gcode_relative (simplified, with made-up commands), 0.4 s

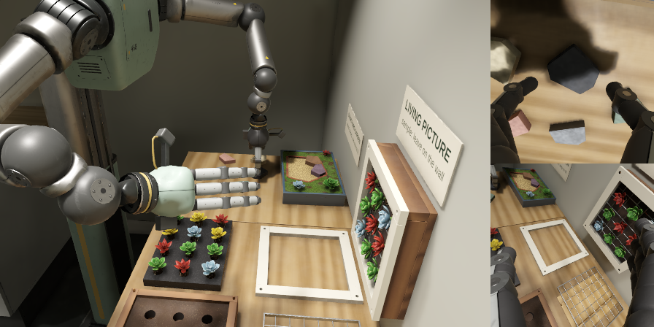R 464 -472 355, 56 74 -37, 81 -41 42, 126, tips 0 -75 145, 23 74 147, 0 74 147, -23 74 147. L 445 173 48, 0 2 -100, 17 -99 -2, 77, tips 0 48 145, 23 -103 129, 0 -47 147, -23 -103 129. Base. Camera 600 -1016 721, -14 86 -49, 98 17 1

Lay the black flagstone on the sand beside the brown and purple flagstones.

T2 G91 G1 X1.0 Y-0.4 Z-17.1 A0.8 B0.0 C-0.6 S71.7
T2 M100 (thumb) 0.0 -3.3 0.1
T2 M100 (index) 0.0 2.3 2.3
T2 M100 (middle) 0.0 5.4 0.0
T2 M100 (ring) 0.0 2.0 2.0
